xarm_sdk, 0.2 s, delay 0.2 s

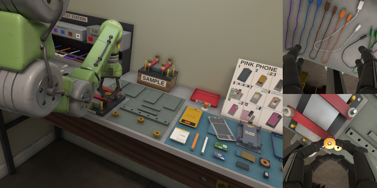R 463 -66 82, 0 0 -100, 70 -71 0, 20, tips 18 -18 147, 18 18 146, -18 6 142, -18 -6 142. L 496 480 146, 0 0 -100, 50 -87 0, 126, tips 18 74 147, 18 -74 147, -18 -74 147, -18 74 147. Base. Camera -122 -545 498, 77 43 -46, 54 -84 11
right.set_servo_cartesian([462.8, -66.2, 81.7, -179.9, 0.0, 44.6])
right.set_gripper_position(132)
right.move_thumb(18.2, -17.9, 146.6)
right.move_index(18.4, 17.6, 146.5)
right.move_middle(-18.4, 5.7, 141.6)
right.move_ring(-18.4, -5.8, 141.6)
left.set_servo_cartesian([496.2, 479.8, 145.5, -180.0, 0.1, 29.8])
left.set_gripper_position(850)
left.move_thumb(18.4, 74.0, 146.6)
left.move_index(18.4, -74.1, 146.5)
left.move_middle(-18.4, -74.1, 146.5)
left.move_ring(-18.4, 74.1, 146.5)
base.move(0.0, 0.0, 0.0)

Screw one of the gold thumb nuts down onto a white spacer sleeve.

right.set_servo_cartesian([463.2, -66.5, 82.0, -179.8, 0.1, 47.6])
right.set_gripper_position(146)
right.move_thumb(18.2, -19.0, 146.6)
right.move_index(18.4, 18.7, 146.5)
right.move_middle(-18.4, 6.8, 141.7)
right.move_ring(-18.4, -6.8, 141.7)
left.set_servo_cartesian([496.3, 479.8, 145.4, -180.0, 0.1, 29.8])
